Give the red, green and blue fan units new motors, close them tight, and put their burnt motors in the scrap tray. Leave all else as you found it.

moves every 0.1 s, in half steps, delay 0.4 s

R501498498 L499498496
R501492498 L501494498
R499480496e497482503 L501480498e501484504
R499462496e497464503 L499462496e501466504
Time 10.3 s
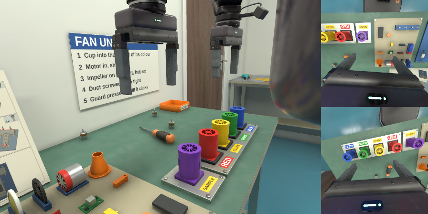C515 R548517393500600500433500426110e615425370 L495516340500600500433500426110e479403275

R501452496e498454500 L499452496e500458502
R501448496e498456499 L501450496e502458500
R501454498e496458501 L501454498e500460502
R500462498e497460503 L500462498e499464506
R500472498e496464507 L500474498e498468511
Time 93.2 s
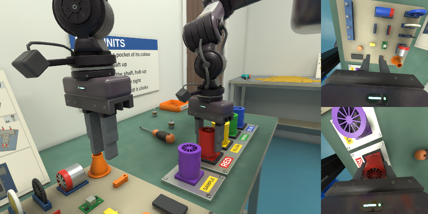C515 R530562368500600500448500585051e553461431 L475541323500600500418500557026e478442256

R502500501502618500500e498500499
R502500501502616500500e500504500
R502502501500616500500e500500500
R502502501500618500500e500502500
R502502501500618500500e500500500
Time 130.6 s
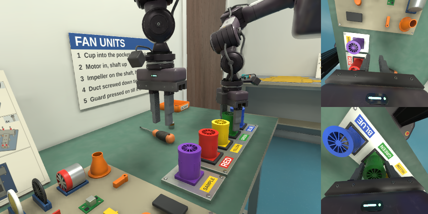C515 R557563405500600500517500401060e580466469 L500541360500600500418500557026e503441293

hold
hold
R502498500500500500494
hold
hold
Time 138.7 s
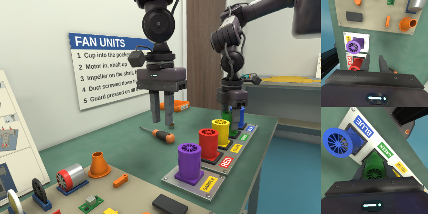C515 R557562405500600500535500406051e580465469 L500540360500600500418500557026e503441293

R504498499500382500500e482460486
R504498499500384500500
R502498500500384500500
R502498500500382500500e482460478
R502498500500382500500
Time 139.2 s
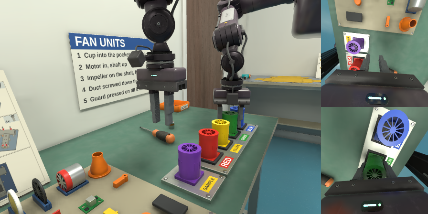C515 R557562405500600500600500491051e575456466 L500541360500600500418500557026e503441293

R502500500498382500500
R502498500498384500500e488462474
R502498500500384500500
R502498500500382500500e494480485
R502498500500382500500e500498500
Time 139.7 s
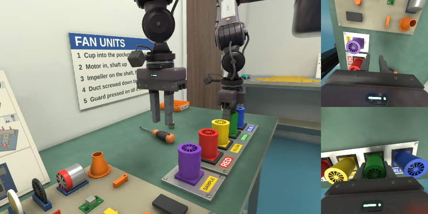C515 R557562405500600501552499586051e570445460 L500540360500600500418500557026e503441293

R502498500498384500500e500500500
R502498500498384500500e500498500
R502498500499382502500e504506507
R502498500500382502500e505512513
R502498500500384500500
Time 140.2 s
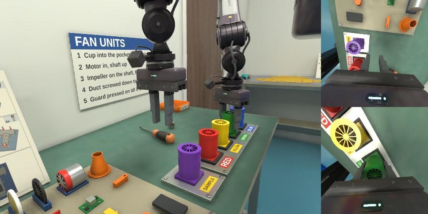C515 R557562405501600501446500584051e568438455 L500540360500600500418500557026e503442292

R502498500500384500500e500494498
R502498501500382500500
R502498501500382500500
R502498500500390500500
R502490500500432500500
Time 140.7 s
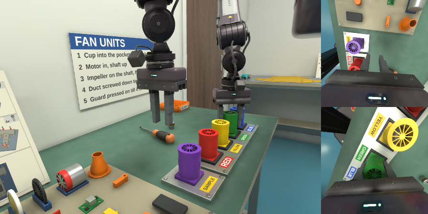C515 R557562405500600500401500488051e568438455 L500540360500600500418500557026e503441293

R502478501
R502464501
R504450501
R504442501
R502440500500500500500
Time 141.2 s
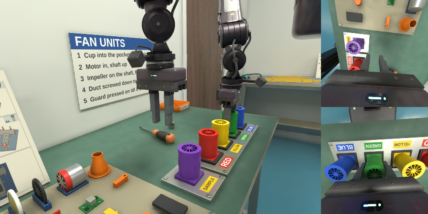C515 R557560405500600500445500417051e566432449 L500541360500600500418500557026e503442292

R502452500
R502470501
R502486501
hold
hold
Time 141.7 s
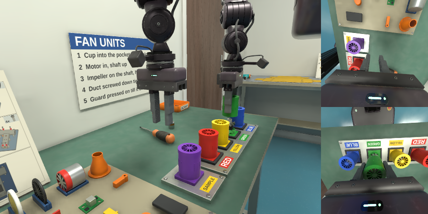C515 R557546405500600500445500417051e571421452 L500540360500600500418500557026e503442293

R502500510500514500500
R502498524500534500500
R501498545500562500500
R500498562500584500500 L505498503500500500504
R501498572500596502500 L515498511
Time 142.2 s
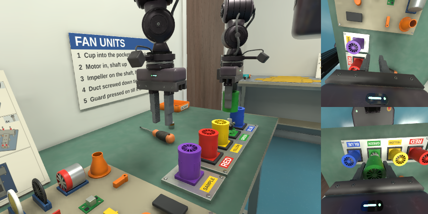C515 R557544405500600500444500417051e573418453 L500541360500600500418500557026e503442293

R502498576500602502500 L527498520
R501496574500604500500 L548498536
R499496572500604500500e553530559 L567498550
R499498574500604500500e557534558 L578498557
R500498576500604500500 L580498561
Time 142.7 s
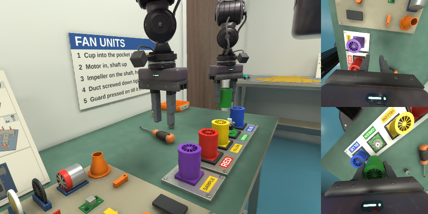C515 R556543420500600500403500475051e581421466 L502540361501600500418500557030e502441293

R499496574502604500500 L583500562
R499496572502602500500 L583498562e487502608
R500500568500598500500 L582498560e496504614
R500508562500588500500 L580498561e504506610
R499532548502568501500e521546518 L580498561e514510610
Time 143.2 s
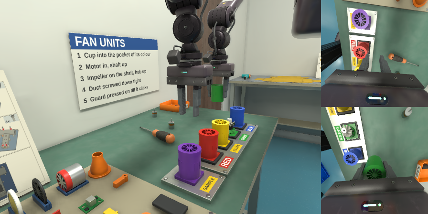C515 R556543441500600499428501569051e596428482 L520540376500600500418500557030e496441311

R499558531502546501500e512572516 L580500561e522512608
R501578514500524500500e502576510 L578504559
R501582504500508500500 L572510553
R501566498 L554524538
R501544496 L534538523
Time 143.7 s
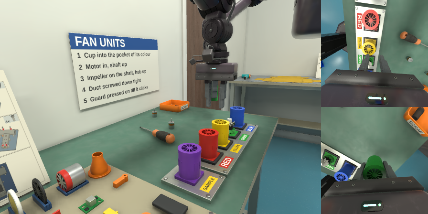C515 R555548458500600500499500600051e608435489 L543540394500600500418500557030e495442342

R499528496 L516538508
R499520496500500500515e495520497 L504526499
Re502518500 L499512496
R501500498
R501500498 L501500498
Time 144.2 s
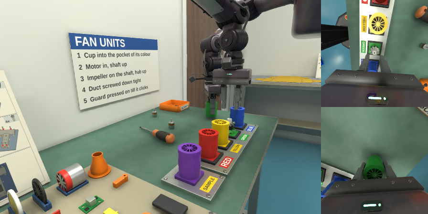C515 R555566459500600500506500600051e606450490 L557547405500600500418500557030e503448364

L501500498
hold
hold
hold
hold
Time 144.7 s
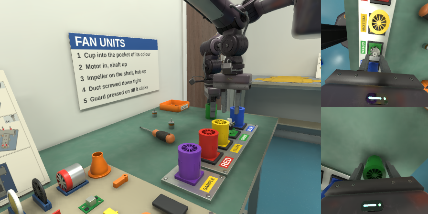C515 R555568459500600500506500600066e606453489 L557550405500600500418500557030e504451365

hold
R499498496 L499498496
R499498494
hold
L501500496
hold
R501496498500502500500
R501488498500510500500 L500508498
R500476498500520500500 L499518496
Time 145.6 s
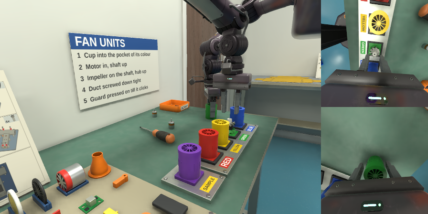C515 R555568459500600500506500600066e605453489 L557550405500600500418500557030e504451365

R500454500500538500500 L499526496
R502436500500556500500 L499528496
R501426498502568500500e518474508 L501524498
R501424498502570500500e514472507 L501516498
R501430498500564500500e515476505 Le500500500
R501442496500552500500 L501502498
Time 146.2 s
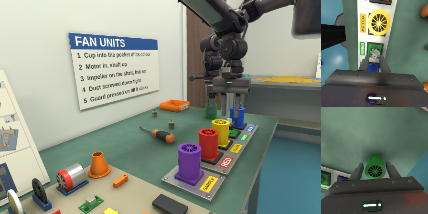C515 R555562459500600500523500597066e608452490 L557553405500600500418500557030e504453365

R501460496500536498500
R500476498500522498500 L500498498500500502477
R500490498500510500500
hold
R501498498
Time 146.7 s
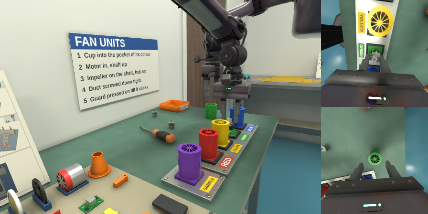C515 R555543459499600500574500568066e614445492 L557557405500600500418500557030e504455365

hold
hold
hold
hold
hold
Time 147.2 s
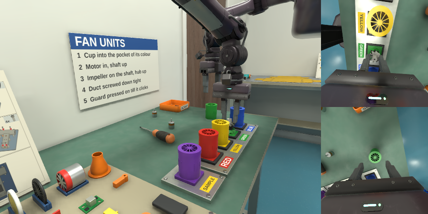C515 R555541459500600500580500560066e614444492 L557557405500600500418500557018e505455366

hold
L501488498
L501474498
L500460498
R501498496500502498476 L499448496
R498498490495508497500 L500430498501500498500
R494496483490516494500e482492494 L494418501505500495500e488440474
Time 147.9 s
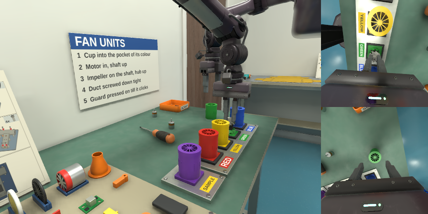C515 R555540459500600500580500560066e614444492 L557556405500600500418500557014e505455366

R487494470481530488500e473488492 L483434506512500491500e478444450
R480492461472542486500e478502493 L476458510520500487500
R477490456466548486500 L464480515526500481500
R477490454462550488500 L457496519533500476500
R474490453461550493500 L454502521535500475500
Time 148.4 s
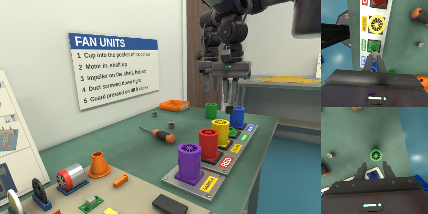C515 R554540457503600494586500552042e613444492 L556538406502600503418500557014e502444362

R472488453460550497500 L454500521535500475500
R471486456461550499500 L456498521535500475500
R471486458462550503500 L454498521537500475500
R469486458461552509500 L453498519537500475500e514528423
R466488461462550513500 L453496519535500475500e514522445
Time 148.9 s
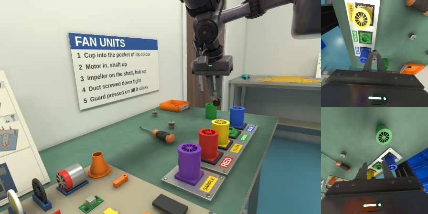C515 R547538444503591458600500507042e612448492 L545535411522593530418501557014e494446333

R469488466466546514500 L457496519532500478500
R473488472471540515500 L463496515528500481500
R481490480480530513500 L474496510520500487500
R489494488490518509500 L484498504513498493500
R494496493495508505500
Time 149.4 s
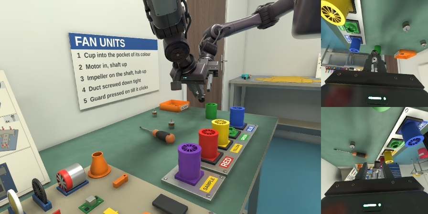C515 R538534433471569434592500460042e627460494 L531534417542570558418501558014e497454308

hold
L502498500
R502498500500500500500
hold
hold
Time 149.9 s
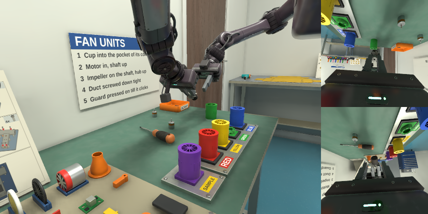C515 R534533430453557433582500443042e636466493 L526534419547557567418500557014e498458304

R504500499 L502498500
L504498501
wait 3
R496506491
R490512482
R486518475
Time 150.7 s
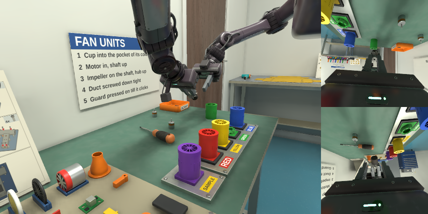C515 R534533430453557433582500443042e637466493 L526534419547557567418500557014e498458304

R485520471
R486516475
R490512482
R497506488
hold
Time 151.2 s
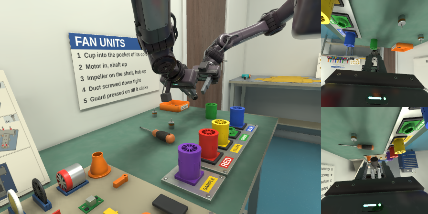C515 R532535426453557433582500443042e633468492 L526534419547558567418500557014e498458304

R502498500
R502498500500500500471
hold
hold
hold
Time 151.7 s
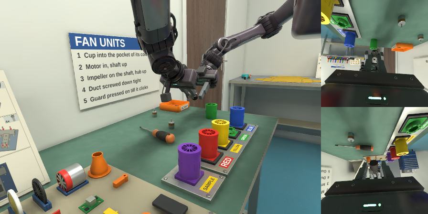C515 R529538422453557433582500443042e630471491 L526534419547557567418500557014e498458304

hold
hold
hold
hold
R502500501 L497494495
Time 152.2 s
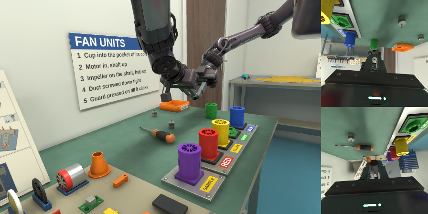C515 R529538422453557433582500443023e630471491 L526534419547557567418500557014e498458304

R505502503 L493490489
R508506506 L490488486
R511510512 L487484480
R512514516 L485482479500500500500
R512514516 L485482479
R508504508 L490482482
R506504507 L492486483
R506504509502500500500 L491490481
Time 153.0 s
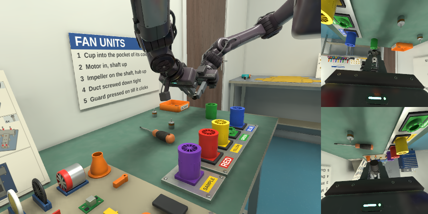C515 R529538422453556432582500443023e630471491 L525532417547557567418500557014e499457302

R507502513505500497500 L491492480497500503500
R509498529514500488500 L488500466488500509500
R511496547524500482500 L482510451479502515500
R511494563530502480500 L476518434472500519500e503472487
R508496578530504478500 L471522423466500522500
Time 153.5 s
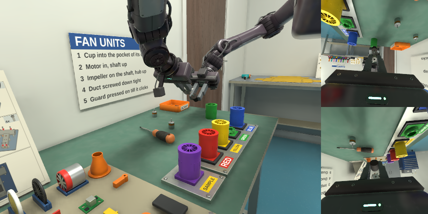C515 R531541425453558433582500443023e631471491 L521529412547557567418500557014e501455297

R501498597524506482500 L468522419465500525500
R493498609518508488500 L468520419463502525500
R490498613512510491500e480478503 L468520419463502525500
R488498614512510491500e476476502 L468520419463500525500
R488498612512510491500 L468518417463500527500
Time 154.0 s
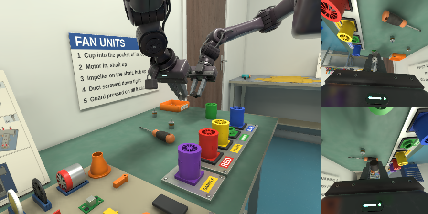C515 R533540440463577449581500441023e629463493 L515532397537576553418500557014e503449291

R489498610512510489500 L468516417465500527500
R490498611512510489500 L469514423466500522500
R489500610512510491500 L474514434472500519500e492490516
R488504606512510491500 L483510455481500515500
R490512597510510491500 L491504471488500509500
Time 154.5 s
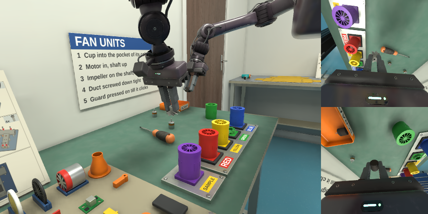C515 R530540471468587463576500435023e624457494 L506537375516596523418500557014e504445289

R494532569507508494500 L497500486493500504500
R498550542505504497500
R502548518503502497500
R503532503
R503514497
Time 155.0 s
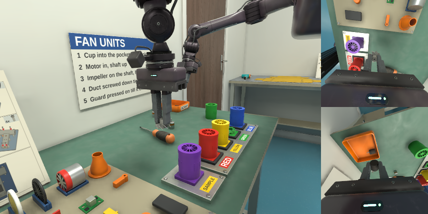C515 R526542501474593474569500428023e611455491 L500540360501600501418500557014e504444291

hold
hold
L501500498
R502500500
R502510501
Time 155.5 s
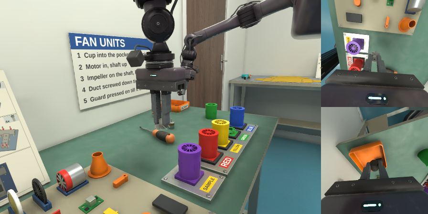C515 R525552507475594477568500426023e605459488 L499540360500600500418500557014e503444291

R505524503500502500500
R505542503
R504554499
R502552500500500502500
R502542500 L502498500
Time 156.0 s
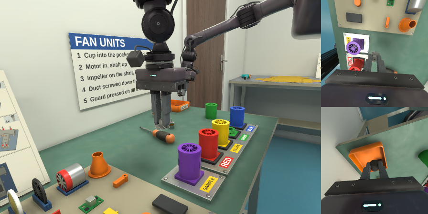C515 R525554507475594477567500426023e604460488 L499541359500600500418500557014e503444291

R503530497
R503520497500500500511
hold
R503500497
hold
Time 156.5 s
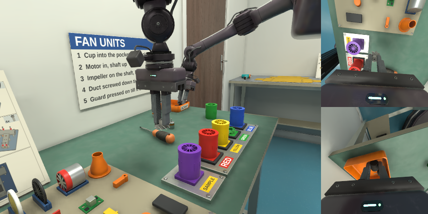C515 R525567508475594477567500426023e599467484 L499540359500600500418500557014e503444291

hold
hold
hold
hold
hold
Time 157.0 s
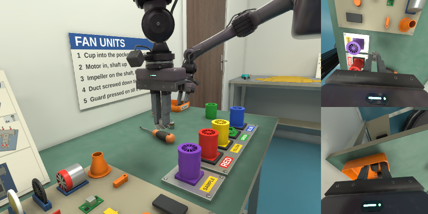C515 R525569508475594477567500426034e597469482 L499540359500600500418500557014e503444291

hold
R505496497
hold
hold
hold
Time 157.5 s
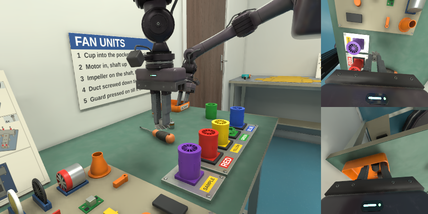C515 R526569508475594477567500426034e598469482 L499540359500600500418500557014e503444291

R503482497501500498500
R505462497505500495500
R506432499508500492500e510452516
R506408499512500489500
R504400493511500487500
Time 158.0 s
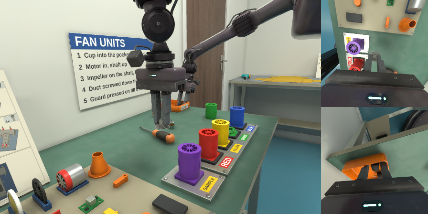C515 R526569508475594477567499426034e598469483 L499540359500600500418500557014e503444291

R501410479511500487500
R493436454510500489500
R487464427506500490509
R480484408504500493500
R475494397505500495500
